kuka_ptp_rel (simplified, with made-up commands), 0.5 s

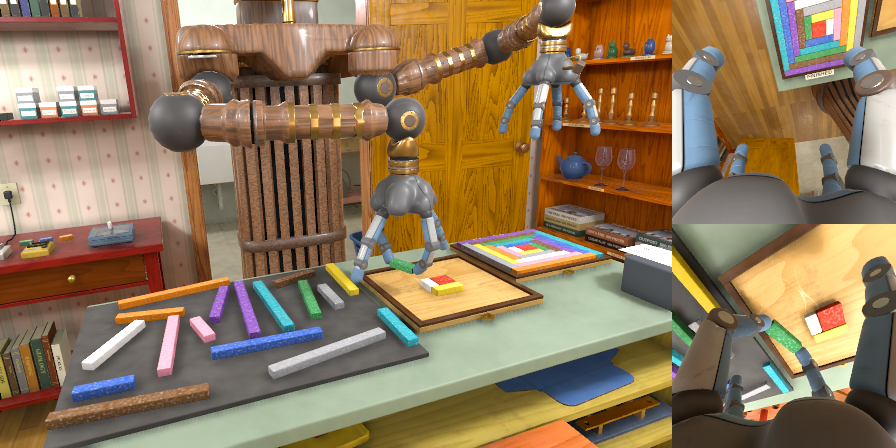R joints 18 85 -92 97 85 -89 58, 637 61 75, 0 -1 -100, 93 36 -1, 57, tips 0 -38 179, 127 0 171, 0 39 179, -127 0 171. L joints 97 103 -76 118 108 -96 148, 465 553 297, 0 0 -100, 57 -82 0, 195, tips 0 110 179, 110 0 179, 0 -110 179, -110 0 179. Torso joints 318. Camera 1461 -349 418, -91 30 -27, 32 95 -4

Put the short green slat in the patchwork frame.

R: PTP_REL {A1 -11.28, A2 -0.95, A3 0.79, A4 -13.00, A5 -0.61, A6 0.69, A7 11.57}
R: GRIP(42.8)
L: PTP_REL {A1 -0.01, A2 0.05, A3 0.04, A4 0.13, A5 0.03, A6 0.02, A7 0.15}
